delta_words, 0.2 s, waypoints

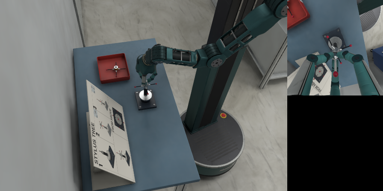R 19 1085 886, 0 100 -1, 74 -1 -68, 10, tips 0 -13 152, 12 7 152, -12 7 152. Base. Camera 1254, 1 81 59, 100 -1 0

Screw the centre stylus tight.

R near 1 cw 52 close 10t500514492i483490489m517490489 B501500500
